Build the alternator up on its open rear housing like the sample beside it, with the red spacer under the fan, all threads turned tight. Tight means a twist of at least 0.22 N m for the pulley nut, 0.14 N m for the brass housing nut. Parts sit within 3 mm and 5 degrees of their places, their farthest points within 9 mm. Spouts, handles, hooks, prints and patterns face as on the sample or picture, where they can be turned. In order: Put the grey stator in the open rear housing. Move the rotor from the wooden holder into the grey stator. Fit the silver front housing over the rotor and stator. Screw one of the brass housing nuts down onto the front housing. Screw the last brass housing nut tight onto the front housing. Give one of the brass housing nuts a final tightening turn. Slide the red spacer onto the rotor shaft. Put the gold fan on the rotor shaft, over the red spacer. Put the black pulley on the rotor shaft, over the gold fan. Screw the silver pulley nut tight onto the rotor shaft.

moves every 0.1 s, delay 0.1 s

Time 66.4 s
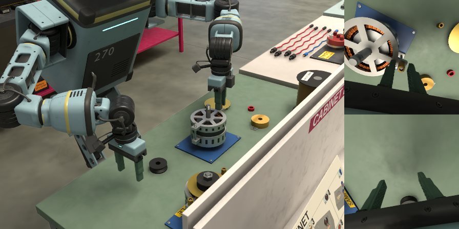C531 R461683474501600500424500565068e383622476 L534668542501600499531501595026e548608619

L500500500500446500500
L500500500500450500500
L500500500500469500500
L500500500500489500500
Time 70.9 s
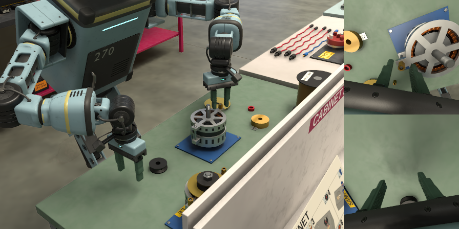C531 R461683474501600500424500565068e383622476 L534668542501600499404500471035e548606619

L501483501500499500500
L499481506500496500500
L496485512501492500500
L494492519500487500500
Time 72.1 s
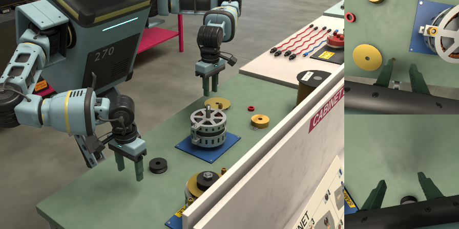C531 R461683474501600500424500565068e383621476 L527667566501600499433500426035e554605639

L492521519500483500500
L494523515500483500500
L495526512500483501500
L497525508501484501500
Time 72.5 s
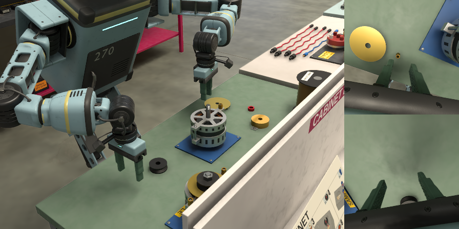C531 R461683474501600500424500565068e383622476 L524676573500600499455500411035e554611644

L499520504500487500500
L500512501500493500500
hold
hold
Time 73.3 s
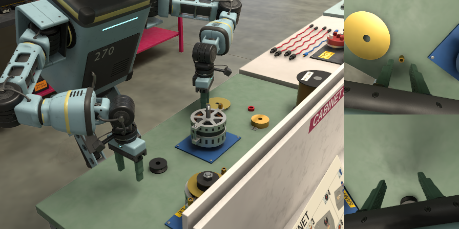C531 R461683474501600500424500565068e383622476 L523687575500600499470500405035e553616645

L499517501
L500516500e499505498
L500514500e499505497
L500508500e500503499
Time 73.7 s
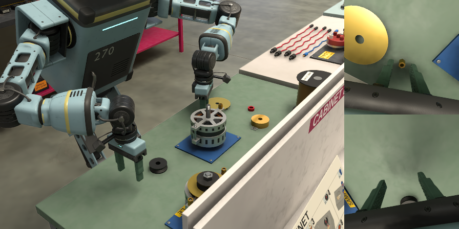C531 R461684474501600500424500565068e383622476 L523694576500600499470499405035e553619644

L500503500500499500500
hold
hold
L500500500500500500465
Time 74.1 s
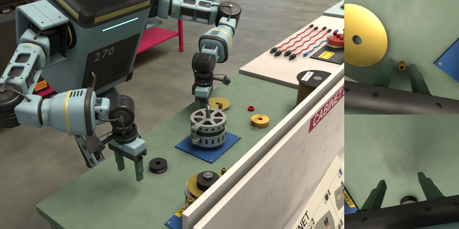C531 R461683474501600500424500565068e383622476 L523694575501600499470499404035e553619644

hold
hold
hold
hold
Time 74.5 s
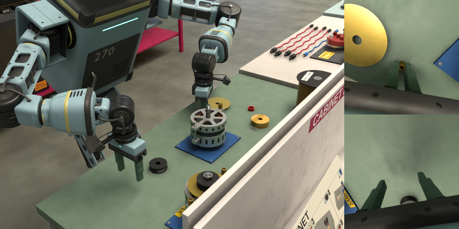C531 R461683474501600500424500565068e383622476 L523694575501600499470499405012e553619644

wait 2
L500499500
L500497500
L500490500500498500500
L500481498500495500500
L499468494500490500500
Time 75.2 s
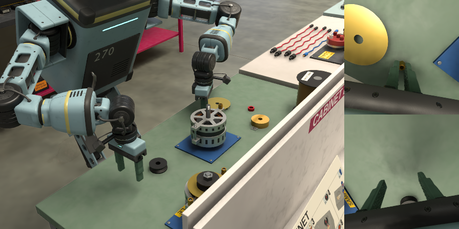C531 R461683474501600500424500565068e383622476 L523691575501600499472499404012e553617644

L498458489500485500500
L496455481500483500500
L495457474500482501500e499479476
L495461468500482501500
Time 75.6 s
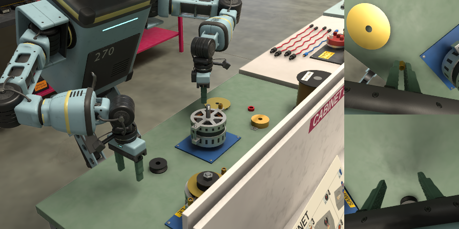C531 R461683474501600500424500565068e383622476 L521674569501600499494499400012e553609638

L494464464500482500500
L493469460500482500500
L493472458500482500500
L492476456500482500500
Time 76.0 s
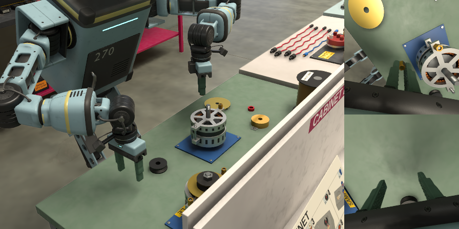C531 R461683474501600500424500565068e383622476 L518659553500600500522500402012e549603622

L492478454500482500500
L491482453500482500500
L491485453500482500500
L491491452500482500500
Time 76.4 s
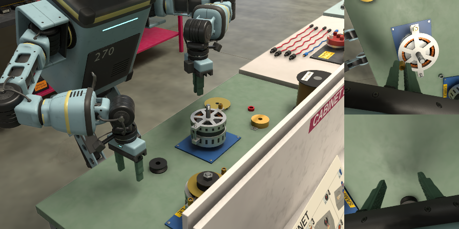C531 R461683474500600500424500565068e383622476 L513649533500600500548500412012e538599603

L492498453500483500500
L494515466499487500500
L497532481499492499500
L500536493
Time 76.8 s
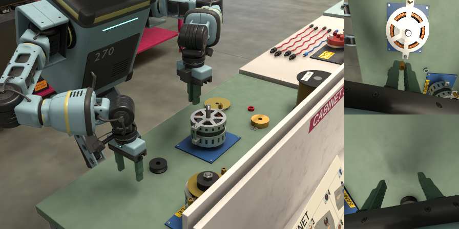C531 R460683474501600500424500565068e383622476 L510652516500600500566500425012e527601591

L500528499
L501515501500500500500
hold
L500500500
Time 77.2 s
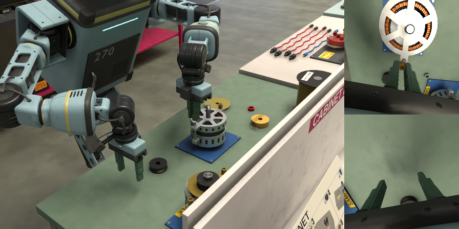C531 R461683474501600500424500565068e383622476 L510662515500600500568500426012e527605591

hold
L500501500
L501503498499500500500
L502506497
L502509497
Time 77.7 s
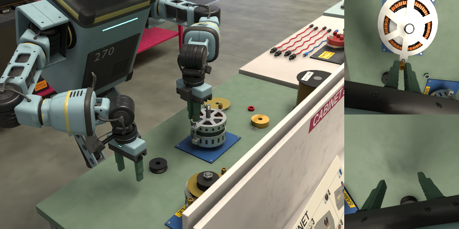C531 R461683474501600500424500565068e383622476 L510663514500600499568499426012e527606591

L501510499
L501512500
L501511501500500500500
hold
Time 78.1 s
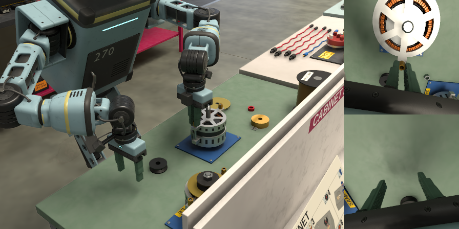C531 R460683474501600500424500565068e383622476 L510666514500600499568499426012e526608590

L501506501
hold
hold
L501506501500522500500
L501506501500544500500
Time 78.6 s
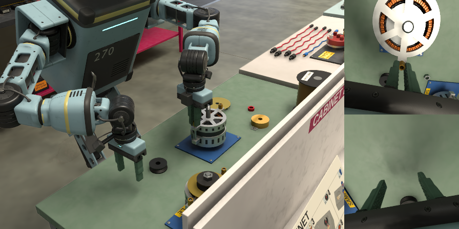C531 R460683474501600500424500565068e383622476 L510666514500600498558499418012e526608590

L501506501500552500500
L501506501500553500500
L501506501500554500500
L501506500499554500500
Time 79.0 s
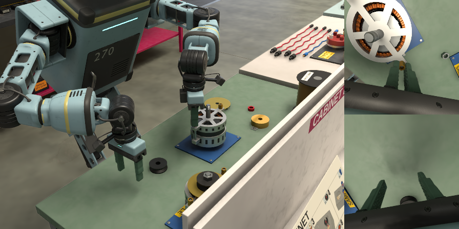C531 R460683474501600500424500565068e383622476 L510666514500600499473499404012e526608590

L501506500499554500500
L501506500499553500500
L501506499499553500500
L501506499499554500500
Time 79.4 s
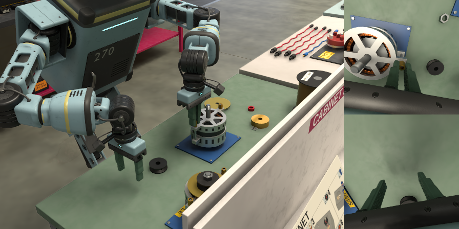C531 R460683474501600500424500565068e383622476 L510666514500600499418499443012e526608590

L501506499499554500500
L500506499499550500500
L500506499499531500500
L500506499499512500500
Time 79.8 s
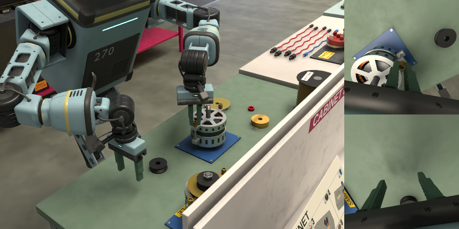C531 R461683474501600500424500565068e383622476 L511666515500600499400500505012e526608590

hold
hold
L500506499500500500514
hold
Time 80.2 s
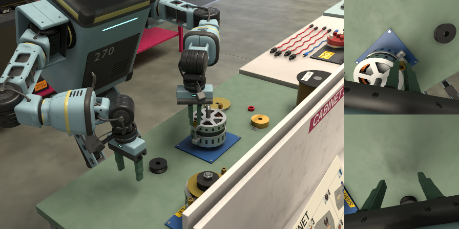C531 R460683474501600500424500565068e383622476 L511666515500600499400500507015e526608590

hold
hold
L499499500499496500500
L499499500499478500500
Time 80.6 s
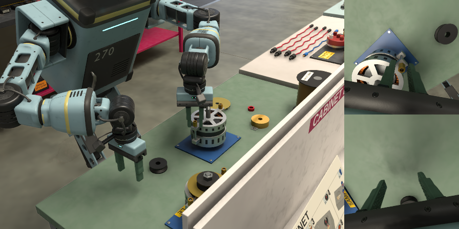C531 R461683474501600500424500565068e383622476 L510668514500600499400500501026e526608590

L500500500500458500500
L501500500501448501500
L500500500500447501500
L500500500500447500500
